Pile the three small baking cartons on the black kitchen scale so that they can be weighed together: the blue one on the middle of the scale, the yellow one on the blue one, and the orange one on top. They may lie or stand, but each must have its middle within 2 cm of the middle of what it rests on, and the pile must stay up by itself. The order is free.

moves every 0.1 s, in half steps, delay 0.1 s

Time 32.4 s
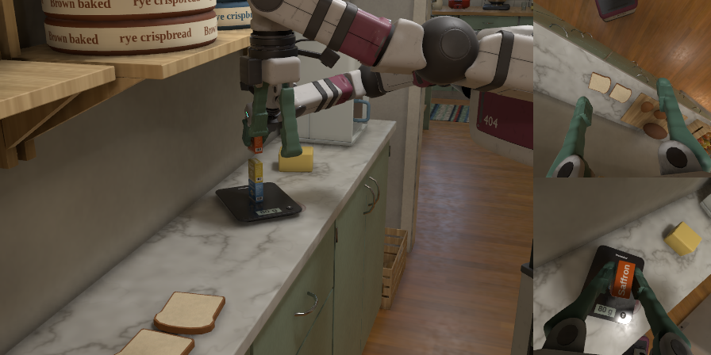C521 R495616626474577559591499541021e567576616 L506571471500600500541500409100e561535454

R500500498500500502500
R500500498
hold
R500502500
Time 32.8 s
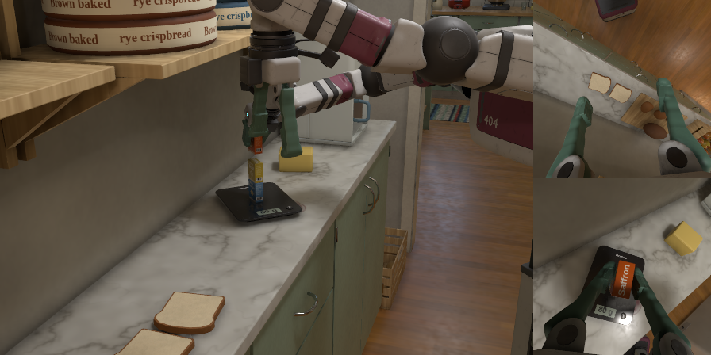C521 R495616626473577559591500541021e567576616 L506571471500600500541500409100e561535454

R500518500
R500532500
R500530498
R500518498502500500521
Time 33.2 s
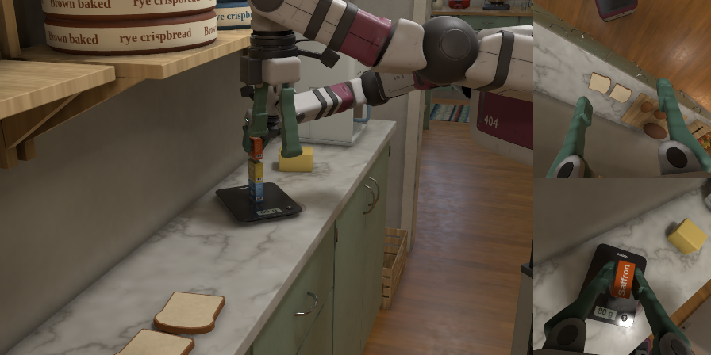C521 R495621626474577559591500541021e568581615 L506571471500600500541500409100e561535454

R502508500
hold
hold
hold
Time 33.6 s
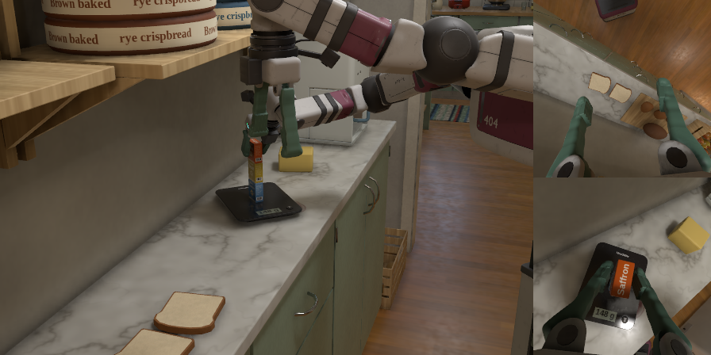C521 R495622626474576559591500541033e568584613 L506571471500600500541500409100e561535454

hold
hold
hold
R503484495
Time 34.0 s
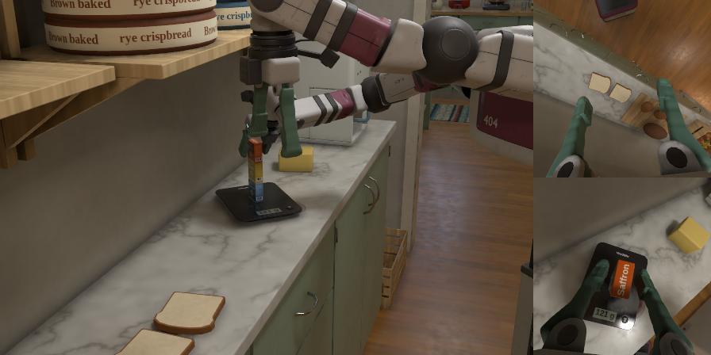C521 R495622626474576559591500541042e568584613 L506571471500600500541500409100e561535454

R505468489
R508452484
R512442476499500498500
R518446453497500497500
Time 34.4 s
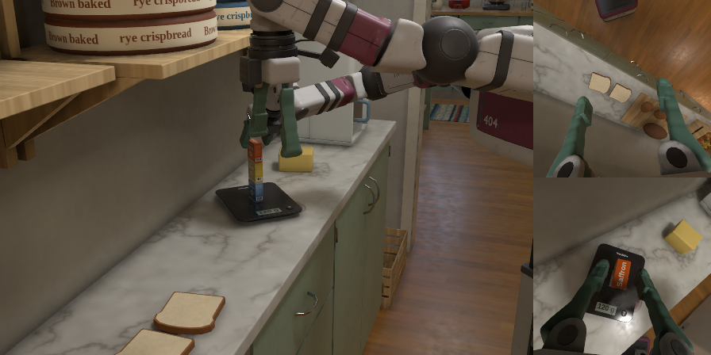C521 R497614624473576559591500541042e568577616 L506571471500600500541500409100e561535454

R523460432493498494500
R527490416484494496500
R531518411478492497500
R531526419476492498500
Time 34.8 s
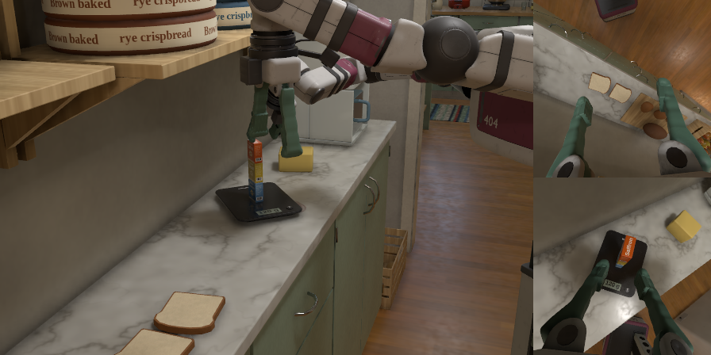C521 R502609608473581552590501544042e565568618 L506571470500600500541500409100e561535454

R525524432478492499500
R519518449484494498500
R513512464488496499500
R508508477492498498500
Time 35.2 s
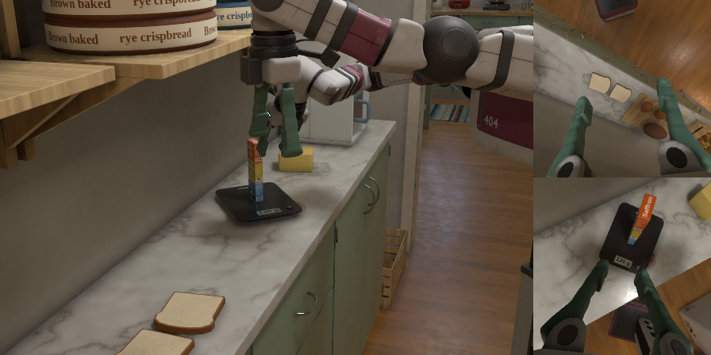C521 R507613595471587539587507548042e566572617 L506571471500600500541500409100e561535454

R503506486496500499500
hold
R500500498
hold
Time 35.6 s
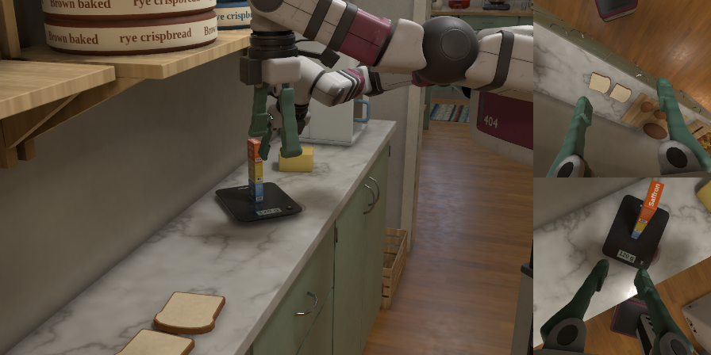C521 R507614592471588537587508548042e566575616 L506571471500600500541500409100e561535454

hold
hold
hold
hold
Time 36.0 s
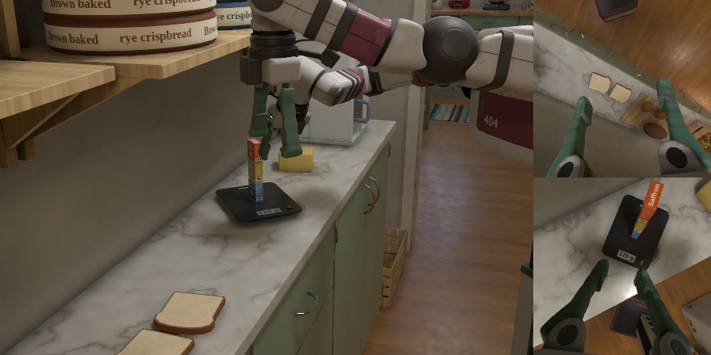C521 R508614592471589537587508548042e566575616 L506571471500600500541500409100e561535454

hold
hold
hold
hold
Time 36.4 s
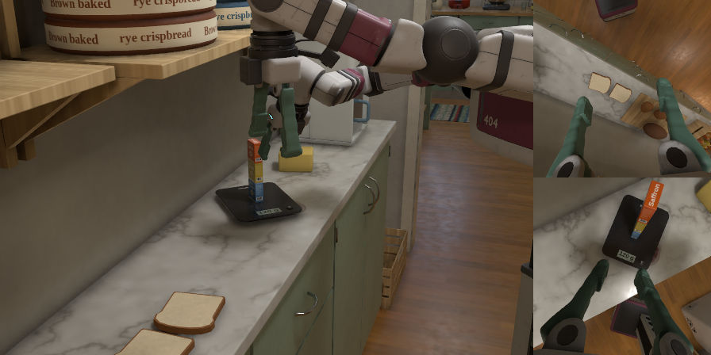C521 R508614592472589537587508548042e566575616 L506571471500600500541500409100e561535454

hold
hold
hold
hold
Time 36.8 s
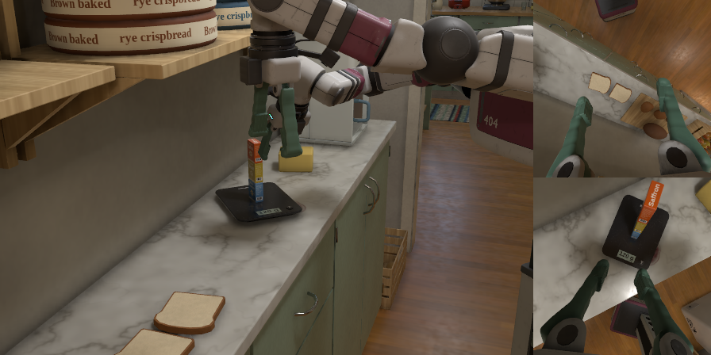C521 R508614592472588537587508548042e566575616 L506571471500600500541500409100e561535454

hold
hold
hold
hold
